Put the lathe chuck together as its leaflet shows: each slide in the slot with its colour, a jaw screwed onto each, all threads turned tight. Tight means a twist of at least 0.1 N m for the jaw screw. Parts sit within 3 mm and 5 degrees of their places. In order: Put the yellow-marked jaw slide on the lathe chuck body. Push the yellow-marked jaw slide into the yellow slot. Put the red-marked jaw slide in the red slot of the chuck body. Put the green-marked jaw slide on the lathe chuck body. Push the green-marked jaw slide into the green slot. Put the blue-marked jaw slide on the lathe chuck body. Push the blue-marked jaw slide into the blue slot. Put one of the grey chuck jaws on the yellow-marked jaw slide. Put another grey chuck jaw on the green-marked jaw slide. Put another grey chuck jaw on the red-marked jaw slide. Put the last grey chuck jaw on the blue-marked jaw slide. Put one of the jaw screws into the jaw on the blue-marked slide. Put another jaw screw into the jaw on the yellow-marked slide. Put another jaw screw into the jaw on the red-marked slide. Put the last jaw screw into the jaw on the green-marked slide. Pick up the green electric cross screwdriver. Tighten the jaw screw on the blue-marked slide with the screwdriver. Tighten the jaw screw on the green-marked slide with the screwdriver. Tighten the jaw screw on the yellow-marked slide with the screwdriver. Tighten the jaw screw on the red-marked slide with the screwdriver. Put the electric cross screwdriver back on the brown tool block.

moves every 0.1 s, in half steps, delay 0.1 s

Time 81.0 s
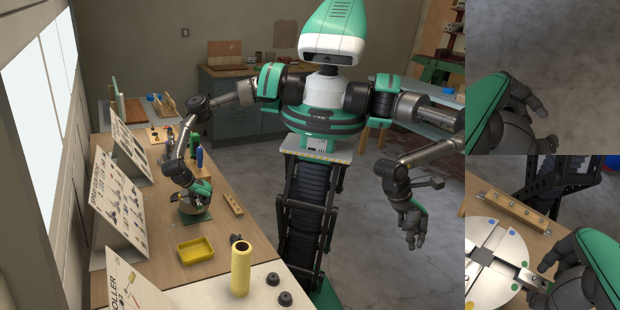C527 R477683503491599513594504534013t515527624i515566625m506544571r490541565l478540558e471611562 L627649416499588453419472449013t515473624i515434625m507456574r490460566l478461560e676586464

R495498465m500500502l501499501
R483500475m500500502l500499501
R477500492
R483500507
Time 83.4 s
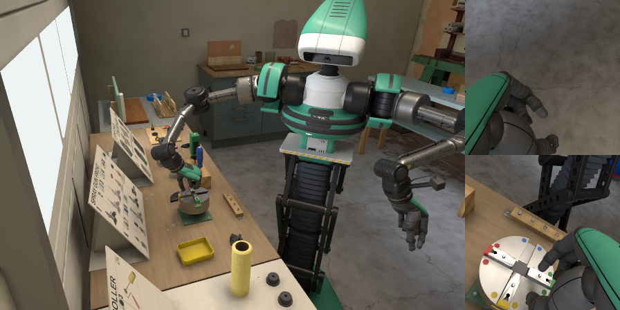C527 R464672517490598516592503539017t515524624i515569625m506544574r490540566l478539560e469604571 L627649415499588453419472449013t515473624i515434625m507456574r490460566l478461560e676586464

R444480618508492501500
R444484618508492501500
R442488618508492503500
R441492619508492503500
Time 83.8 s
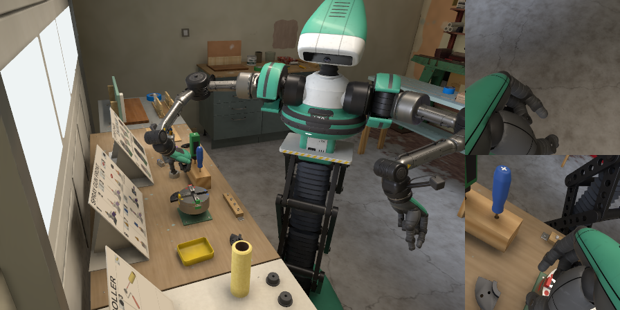C527 R452668542488597520590502544017t515524624i515569625m506544574r490540566l478539560e469594586 L627649415499588453419472449013t515473624i515434625m507456574r490460566l478461560e676586464

R443494620508492503500
R443498620508492503500
R443504620509492503500
R443514620509492503500
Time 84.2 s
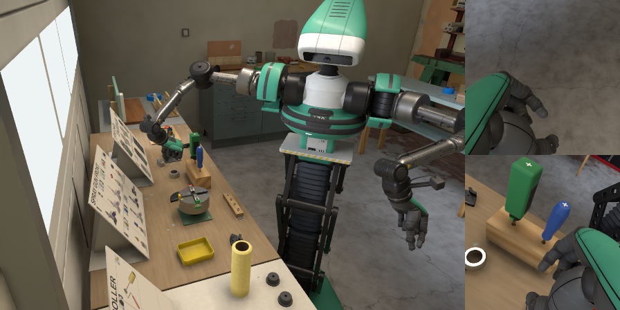C527 R440667567485596523587502550017t515524624i515569625m506544574r490540566l478539560e472584596 L627649416499588453419472449013t515473624i515434625m507456574r490460566l478461560e676586464

R445522616508492503500
R445532614508492503500e502504507
R447542611507490505500
R448554607507490505500
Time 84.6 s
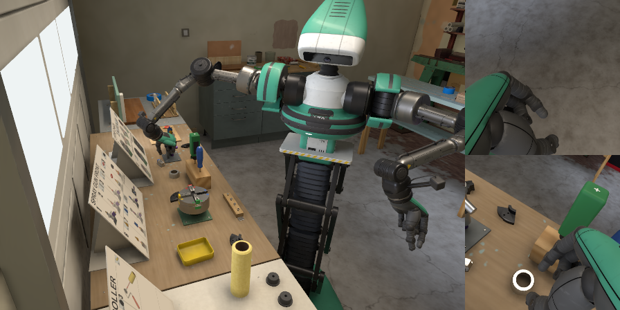C527 R428673591482594528584500554017t515524624i515569625m506544574r490540566l478539560e473581599 L627649415499588453419472449013t515473624i515434625m507456574r490460566l478461560e676586464

R452560602507492505500
R456558590505492504500
R462550578505492504500
R471540560505494504500
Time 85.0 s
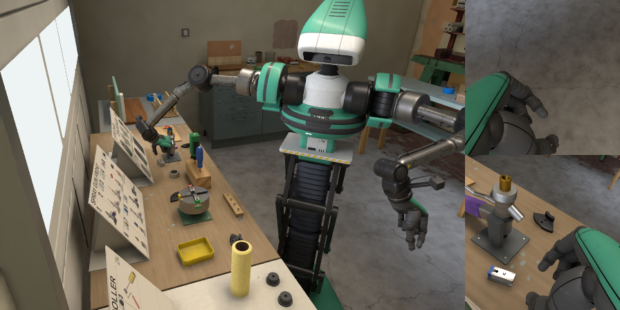C527 R418685612478593530581500559017t515524624i515569625m506544574r490540566l478539560e472588595 L627649416499588453419472449013t515473624i515434625m507456574r490460566l478461560e676585464

R479530543503496503500
R488518523
hold
hold
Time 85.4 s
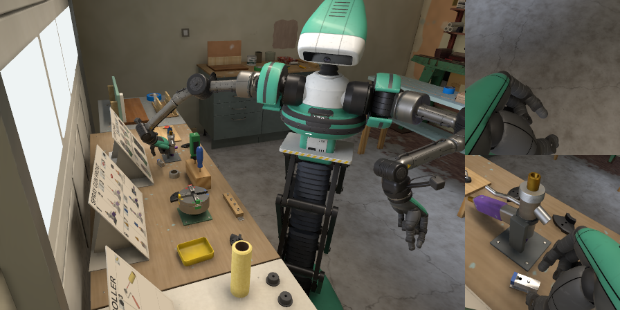C527 R414690620476592531579500561017t515524624i515569625m506544574r490540566l478539560e471595592 L627649416499588453419472449013t515473624i515434625m507456574r490460566l478461560e676585464

hold
hold
R506516506500498500500
R510530514500496500500
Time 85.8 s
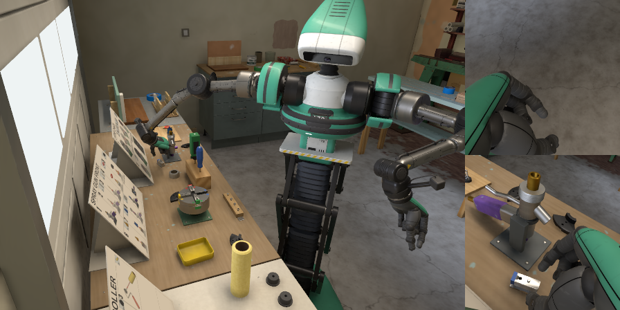C527 R414691620476592531579500561017t515524624i515569625m506544574r490540566l478539560e471595592 L627649415499588453419472449013t515473624i515434625m507456574r490460566l478461560e676585464

R511538517500496500500
R509538518
R503540516500498500500
R497540514
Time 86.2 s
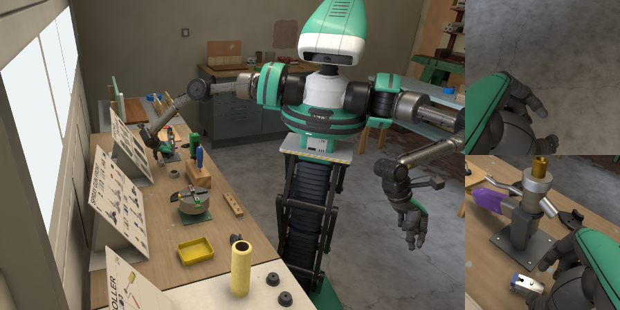C527 R416699623476592531578500562017t515524624i515569625m506544574r490540566l478539560e471599590 L627649415499588453419472449013t515473624i515434625m507456574r490460566l478461560e676585464

R494534511500498500500
R495526509
R496514505
hold
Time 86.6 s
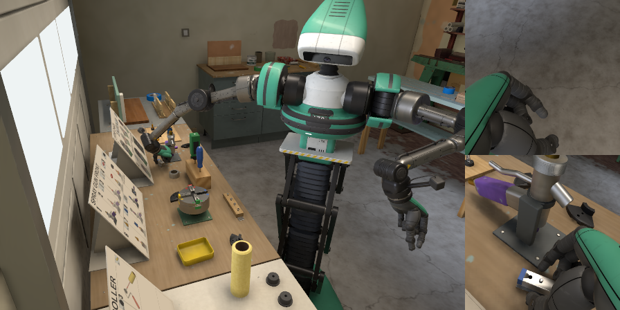C527 R415705626476592530578500563017t515524624i515569625m506544574r490540566l478539560e472609587 L627649415499588453419472449013t515473624i515434625m507456574r490460566l478461560e676585464

hold
hold
Rt500505500i500495500
hold
R498498499t500505500i500494500
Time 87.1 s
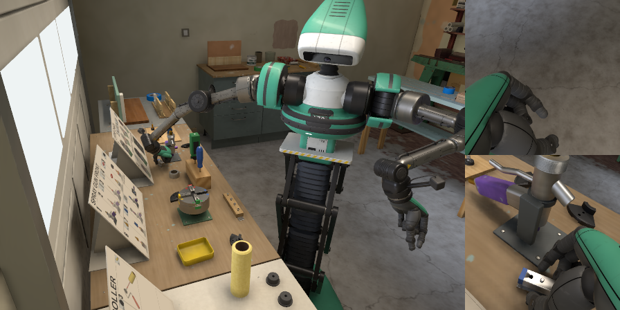C527 R415706626475592530577500563016t515525624i515568626m506544574r490540566l478539560e473610586 L627649415499588453419472449013t515473624i515434625m507456574r490460566l478461560e676585464

Rt500504500i500494500
Rt500504500i501494500
Rt500504500i501494500
Rt500504500i500500499
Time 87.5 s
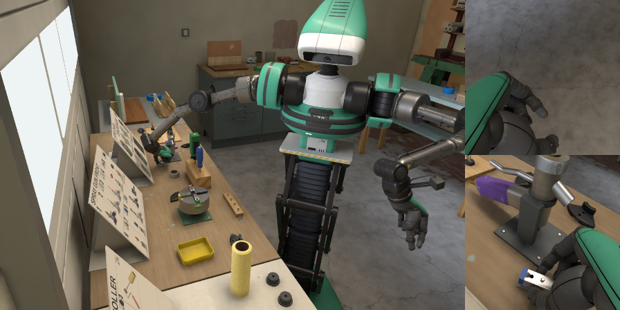C527 R415705626475592531577500563006t515531624i515561626m506544574r490540566l478539560e473610586 L627649415499588453419472449013t515473624i515434625m507456574r490460566l478461560e676585464

Rt500503499i500495498
Rt501509497i502489496m500500498r500501498l501501498
Rt501514495i503483495m500500497r500500497
Rt502515495m500500497r500500497l501500497
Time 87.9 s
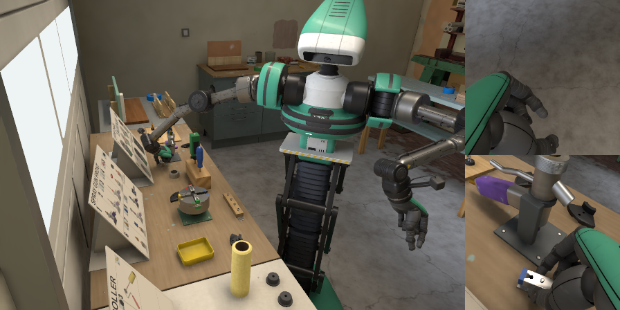C527 R415705626475592530577500563004t515533624i516560625m506544574r490540565l479539559e473610586 L627649415499588453419472449013t515473624i515434625m507456574r490460566l478461560e676585464

Rm500500497r500500497l500500498
Ri502485494m500500497r500500497l500500498
Rm500500497r500500497l500500498
R502496501m500500497r500500497l501501498
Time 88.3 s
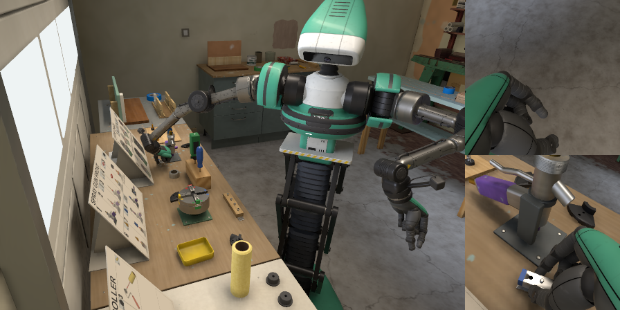C527 R415705626475592531577500563003t515533624i516559626m506544569r490540561l479540556e473610586 L627649415499588453419472449013t515473624i515434625m507456574r490460566l478461560e676585464

R504474495500506500500
R508450484500514500500t502516495m500500497r500501497l500501498
R517430464500526500500
R527420442498540499500m500500497r500501498l500500498
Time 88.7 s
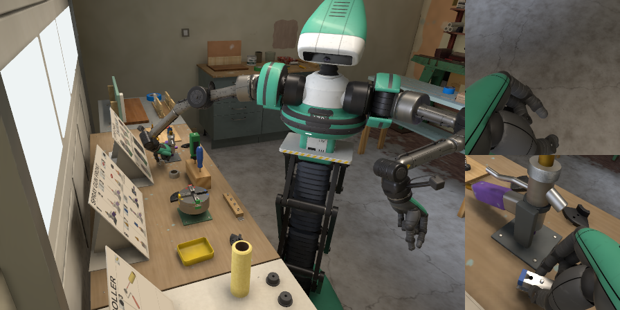C527 R415701624477592532580500560004t515533624i516558625m507544566r490540558l479541553e471605588 L627649416499588453419472449013t515473624i515434625m507456574r490460566l478461560e676585464

R533410423498552499500
R539408412500556500500m500501498r500501499l500501499
R542414404500558500500
R544422399498560499500
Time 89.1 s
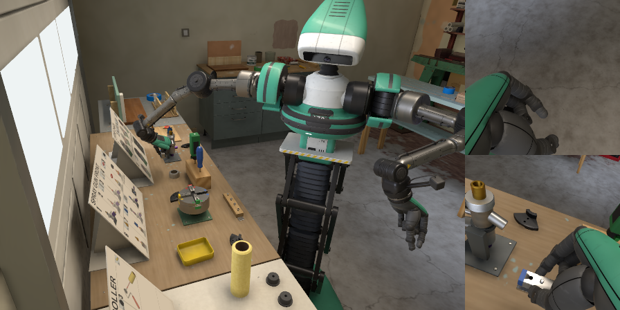C527 R422683610487592537595500531004t515533624i516558625m507545563r490541556l478541551e471592593 L627649415499588453419472449013t515473624i515434625m507456574r490460566l478461560e676585464

R548436392498560499500r499502499
R551450384498560499500
R553468379499560497500
R553480377499560497500
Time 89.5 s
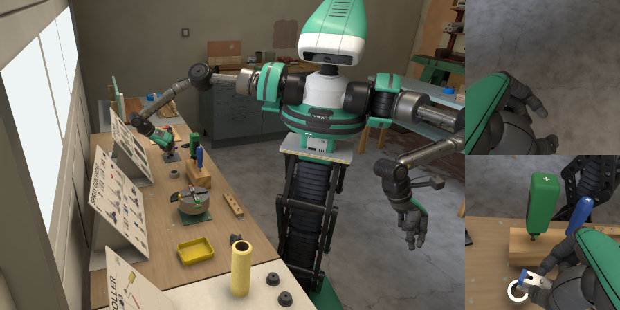C527 R432669588503592539600501490004t515533624i516558625m507545563r490543556l478542551e472586595 L627649416499588453419472449013t515473624i515434625m507456574r490460566l478461560e676585464

R556494376498558499500
R557502374498560499500
R557508374498560499500
R554512375498560499500
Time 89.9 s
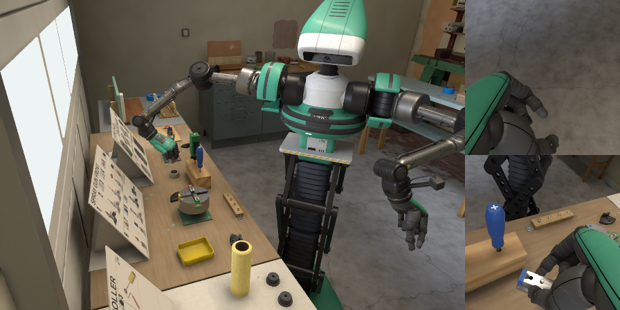C527 R444667563518592535587501451004t515533624i516558625m507545563r489543556l478542551e472585596 L627649415499588453419472449013t515473624i515434625m507456574r490460566l478461560e676585464

R553518377496558499500
R554522381496558499500
R549522394497552501500
R542520411497544501500
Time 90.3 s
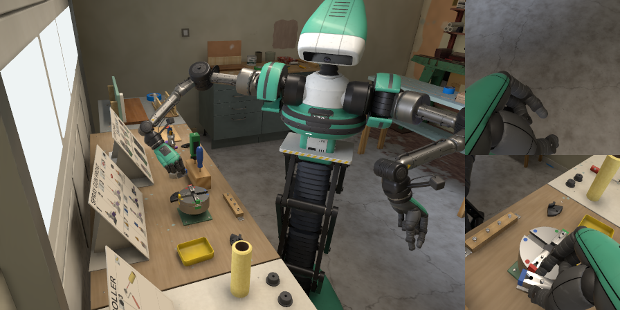C527 R456670538531592524561500421004t515533624i516558625m507545563r489543556l478542551e472585596 L627649415499588453419472449013t515473624i515434625m507456574r490460566l478461560e676585464

R531516428497536501500
R525512447498526499500
R514506471498516499500
hold
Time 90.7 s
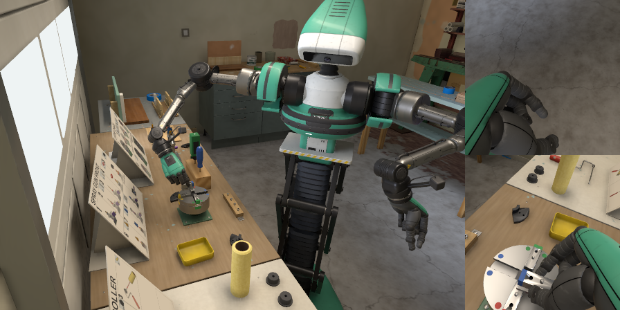C527 R463673522536592516539501408004t515533624i516558625m507545563r489543556l478542551e472586595 L627649415499588453419472449013t515473624i515434625m507456574r490460566l478461560e676585464

hold
R500498500
R502498501
R517498506e504498514
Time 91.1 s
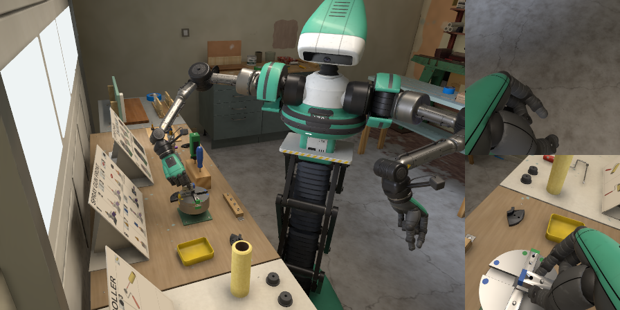C527 R464674521536592514536500407004t515533624i516558625m507545563r489543556l478542551e472586595 L627649415499588453419472449013t515473624i515434625m507456574r490460566l478461560e676585464

R536500512
R554500517
R562500522
R568498524
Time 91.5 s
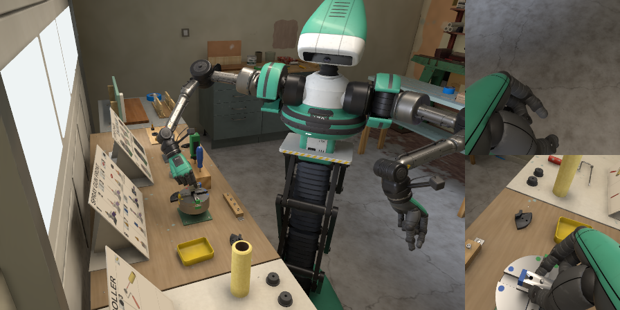C527 R472674524536592514536500407004t515533624i516558625m507545563r489543556l478542551e473584599 L627649415499588453419472449013t515473624i515434625m507456574r490460566l478461560e676586464

R568498524
R568502524498502499500
R564508522
R549520517
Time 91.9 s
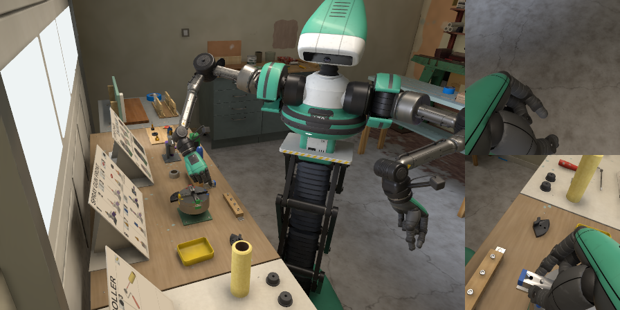C527 R486675529536592513535500406004t515533624i516558625m507545563r489543556l478542551e476578604 L627649415499588453419472449013t515473624i515434625m507456574r490460566l478461560e676586464

R530534512
R509536503
R496528499t502516494i502486495
R495514496
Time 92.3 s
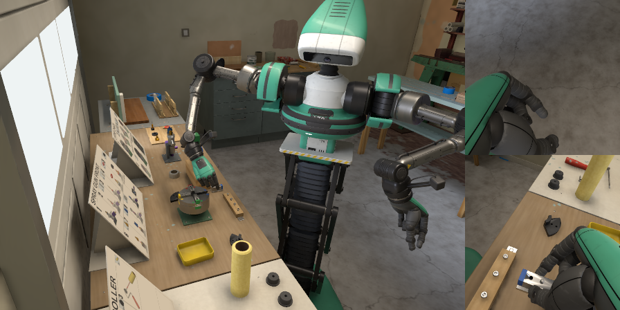C527 R491681530537592513535499406004t515533624i516558625m507545563r489543556l478542551e476578603 L627649415499588453419472449013t515473624i515434625m507456574r490460566l478461560e676586464

hold
hold
hold
R498496499
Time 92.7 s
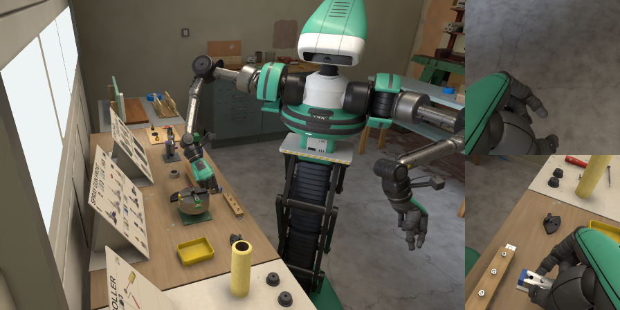C527 R491682530537592513535499406004t515533624i516559625m507545563r489543556l478542551e475580602 L627649415499588453419472449013t515473624i515434625m507456574r490460566l478461560e676586464

R494496498
R491496497
R489498496
R489500496
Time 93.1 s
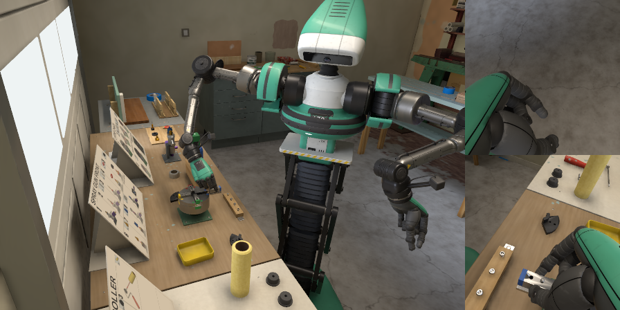C527 R490682530537592513535499406004t515533624i516559625m507545563r489543556l478542551e475580602 L627649415499588453419472449013t515473624i515434625m507456574r490460566l478461560e676586464

R489500494
R489498494
R487500495
R500500500500500500500
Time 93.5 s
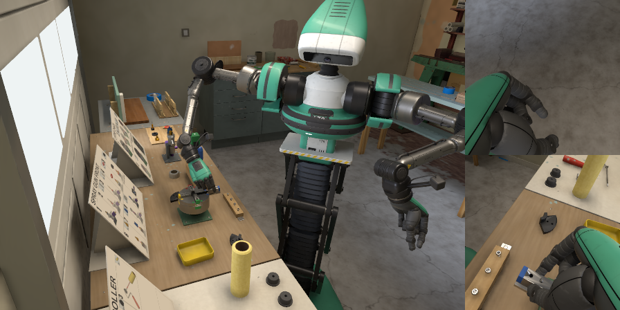C527 R488682529537592513535499406003t518534624i516559626m507545563r489543556l478542551e475581601 L627649416499588453419472449013t515473624i515434625m507456574r490460566l478461560e676586464

Rt498514495
hold
hold
hold
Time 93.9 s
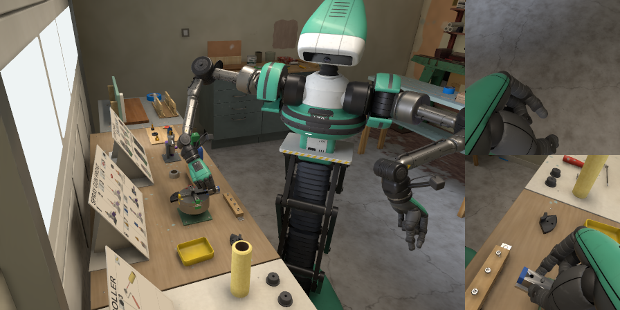C527 R488682529537592513535499406004t516534623i516559626m507545563r489543556l478542551e475581601 L627649415499588453419472449013t515473624i515434625m507456574r490460566l478461560e676586464

hold
R500498500499500502500
R504498501
R507498505
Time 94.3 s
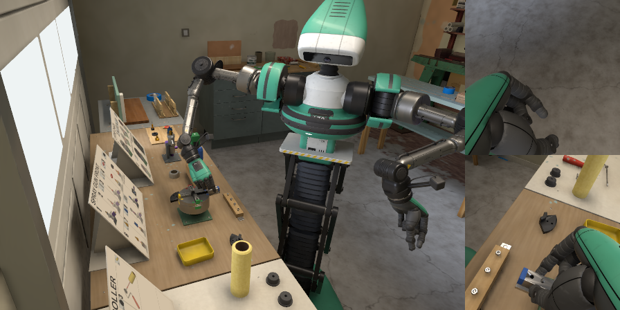C527 R488682529536592513535499406004t515534623i516559626m507545563r489543556l478542551e475581601 L627649415499588453419472449013t515473624i515434625m507456574r490460566l478461560e676586464

R511498506
R509496505502500501500
R504496506501500503500
R497496503
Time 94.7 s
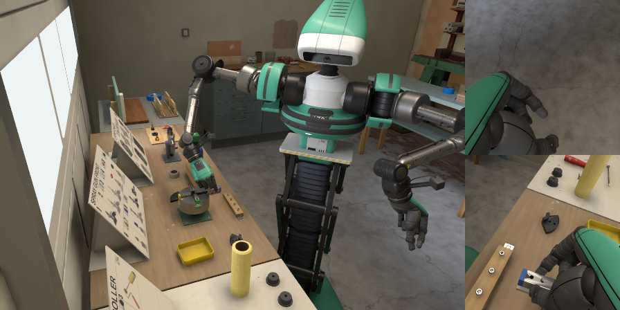C527 R490682530536592513535500406003t515534623i516559626m507545563r489543556l478542551e475580602 L627649415499588453419472449013t515473624i515434625m507456574r490460566l478461560e676586464

R494498500
R491498497
R489500496
R489500496
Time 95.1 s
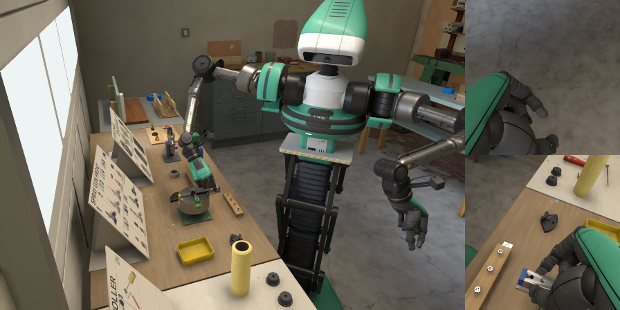C527 R489682530535593513535500406003t515534623i516559626m507545563r489543556l478542551e475579602 L627649415499588453419472449013t515473624i515434625m507456574r490460566l478461560e676586464

R487500495
R502500501
R503500503
hold
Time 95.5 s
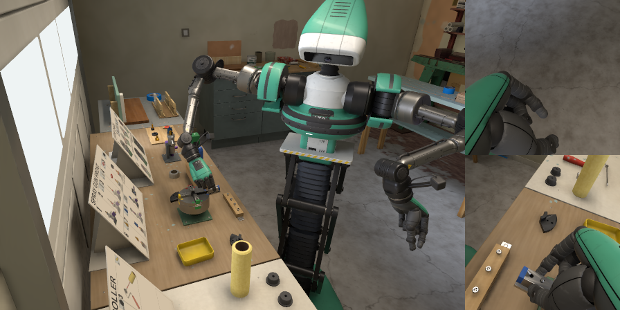C527 R489682530535593513535500406004t516534623i516559626m507545563r489543556l478542551e475580602 L627649415499588453419472449013t515473624i515434625m507456574r490460566l478461560e676586464

Rt500514496i503484494
hold
hold
R500500500
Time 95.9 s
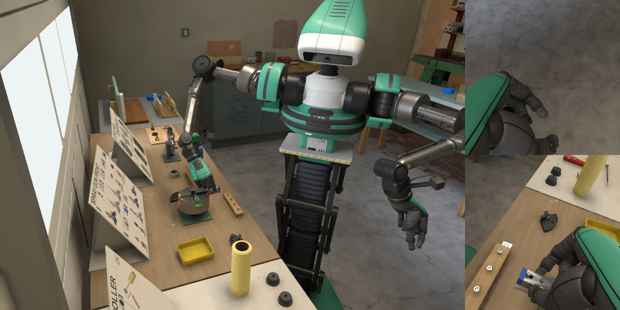C527 R488682530535593513535500406004t516533624i516559625m507545563r489543556l478542551e475579602 L627649416499588453419472449013t515473624i515434625m507456574r490460566l478461560e676586464

R506500502
R509500503
R508498501501498498500
R504496495
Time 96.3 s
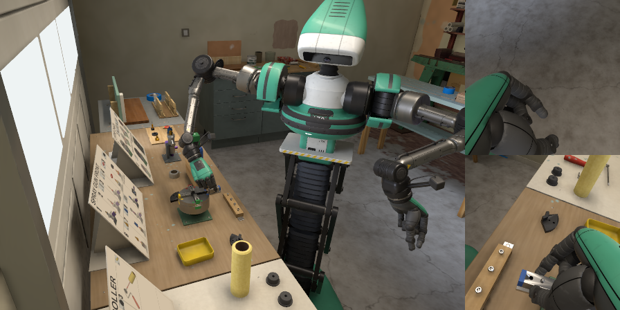C527 R489682530535593513535500406004t514533624i516559625m507545563r489543556l478542551e475579602 L627649415499588453419472449013t515473624i515434625m507456574r490460566l478461560e676586464

R499496491501500498500
R494498494
R491500495
R489500496t503515495
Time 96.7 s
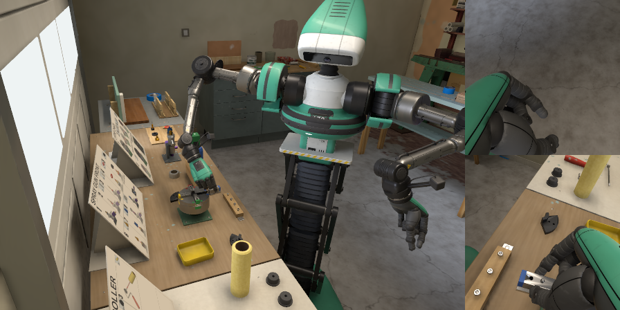C527 R489682529536592514536500407004t514533624i516559625m507545563r489543556l478542551e475580601 L627649415499588453419472449013t515473624i515434625m507456574r490460566l478461560e676586464

R489500496
R487500495
R502498501
hold
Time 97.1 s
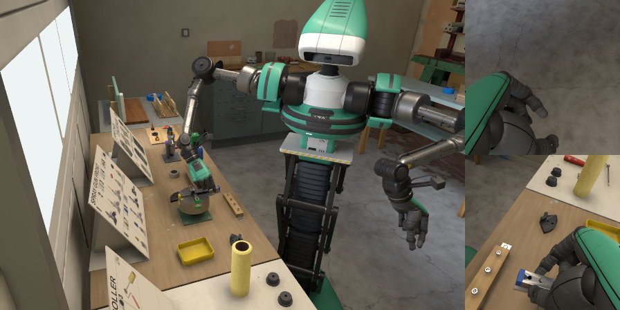C527 R488682529537592514536500407004t516533624i517559625m507545563r489543556l478542551e475581601 L627649416499588453419472449013t515473624i515434625m507456574r490460566l478461560e676586464

hold
R498500499
hold
hold
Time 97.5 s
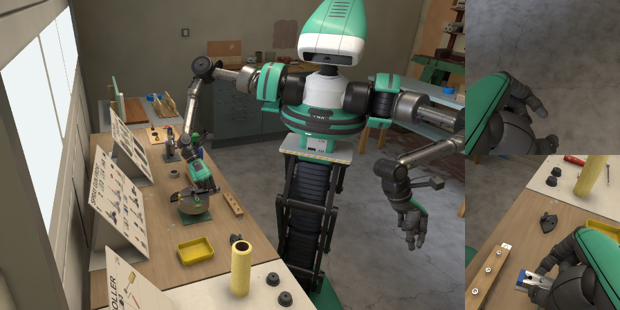C527 R488682529536592514536500407004t515533624i516559625m507545563r489543556l478542551e475580601 L627649415499588453419472449013t515473624i515434625m507456574r490460566l478461560e676586464

R514490507
R523478512
R512462508
R486452497
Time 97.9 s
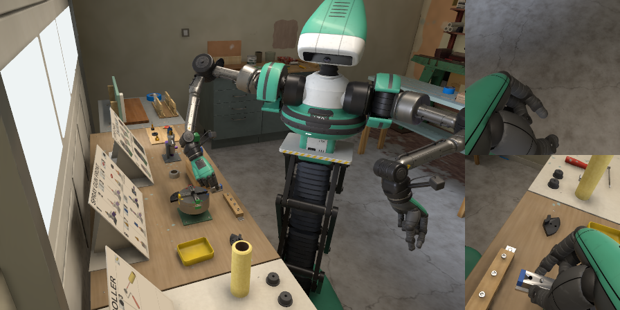C527 R491679530536592514535500406004t515533624i516559625m507545563r489543556l478542551e476578603 L627649415499588453419472449013t515473624i515434625m507456574r490460566l478461560e676586464

R463464485
R445484476
R435496473
R433500474
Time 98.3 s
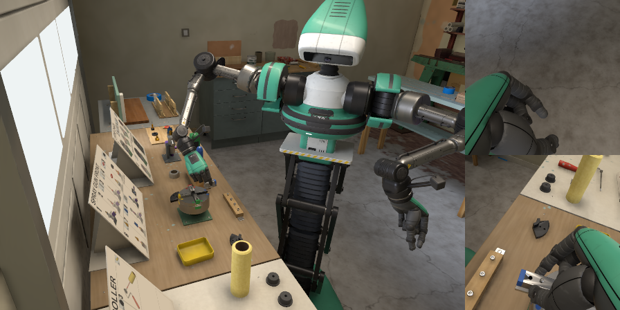C527 R483673527536592514536500407004t515533624i516559625m507545563r489543556l478542551e476577603 L627649416499588453419472449013t515473624i515434625m507456574r490460566l478461560e676586464

R435498475
R438498476
R447498477
R458498481
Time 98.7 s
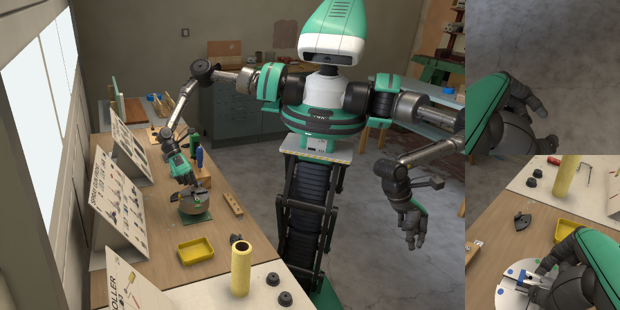C527 R469673522537592514536500407004t515533624i516559625m507545563r489543556l478542551e473583598 L627649415499588453419472449013t515473624i515434625m507456574r490460566l478461560e676586464

R474498489
hold
hold
hold
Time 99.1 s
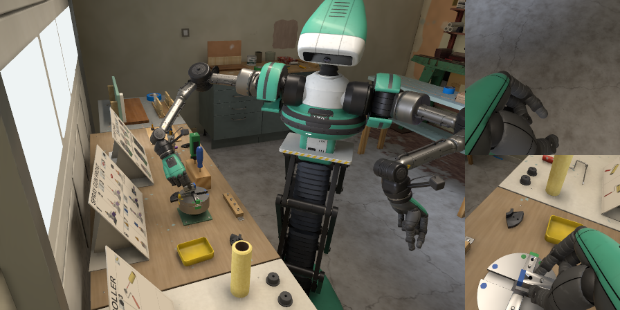C527 R465673520536592514536500407004t515533624i516559625m507545563r489543556l478542551e472586595 L627649415499588453419472449013t515473624i515434625m507456574r490460566l478461560e676586464

Rt503515495i502485495
hold
R499498502
hold
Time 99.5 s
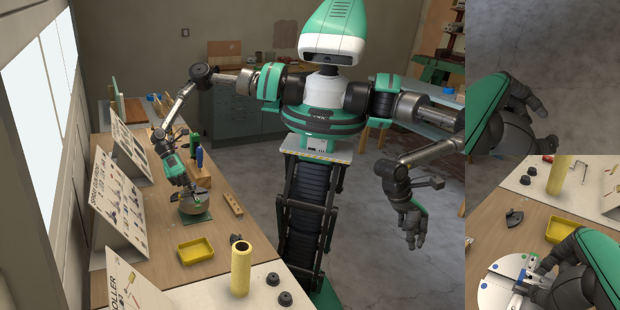C527 R465673520536592514536500407004t516533624i516559626m507545563r489543556l478542551e472586595 L627649415499588453419472449013t515473624i515434625m507456574r490460566l478461560e676586464

hold
hold
R519500507499502502500
R537500515497502501500
R552500522497502501500
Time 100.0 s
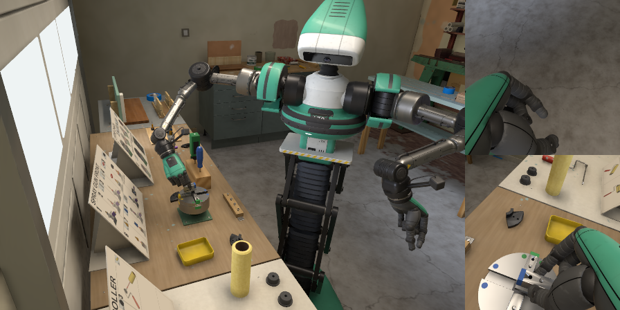C527 R466673520536592513535500406004t516533624i516559626m507545562r489543556l478542551e472585596 L627649415499588453419472449013t515473624i515434625m507456574r490460566l478461560e676586464

R559500525496504501500
R565500527495504502500
R567502527495502502500
R567504527495502502500e520478528
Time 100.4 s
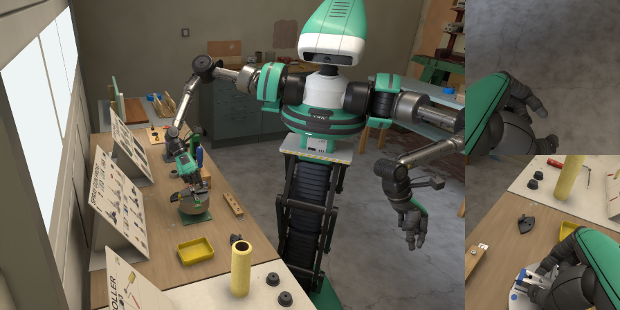C527 R478674525535593510533498406004t516533624i516559626m507545562r489543556l478542551e475578602 L627649415499588453419472449013t515473624i515434625m507456574r490460566l478461560e676586464

R563508526496502501500
R547520518496502501500
R528534512
R509536503
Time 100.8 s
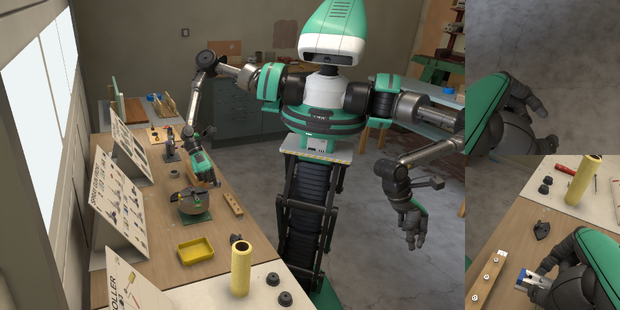C527 R490676530534594506532495405004t516533624i516559626m507545562r489543556l478542551e478574606 L627649416499588453419472449013t515473624i515434625m507456574r490460566l478461560e676586464

R498528499
R494514498
hold
hold
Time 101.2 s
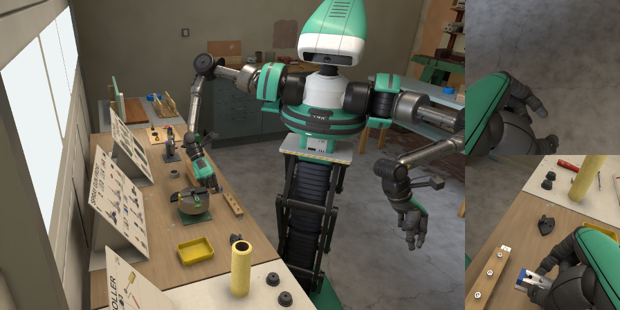C527 R491682530534594506531495405004t516533624i516559626m507545562r489543556l478542551e477578604 L627649415499588453419472449013t515473624i515434625m507456574r490460566l478461560e676586464

Rt500515495i502485494
hold
R496496499
R491496497
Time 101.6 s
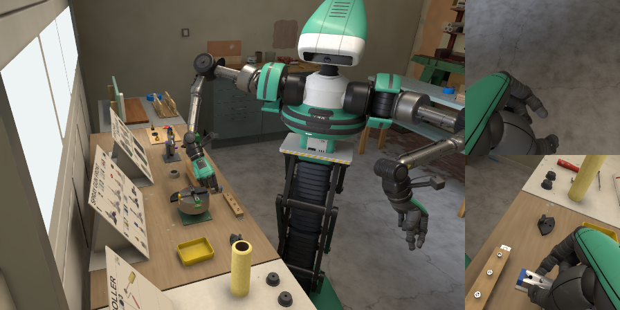C527 R491682530534594506531495405004t516533624i516559625m507545562r489543556l478542551e477578604 L627649416499588453419472449013t515473624i515434625m507456574r490460566l478461560e676586464

R489498496
R491498497
R491498497
R489500494
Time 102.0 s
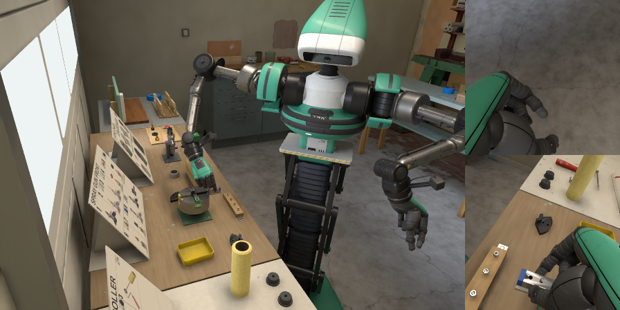C527 R489682530534594506531495405004t515533624i516559625m507545562r489543556l478542551e476578604 L627649415499588453419472449013t515473624i515434625m507456574r490460566l478461560e676586464

R489500494
R487500495
R499500502
hold
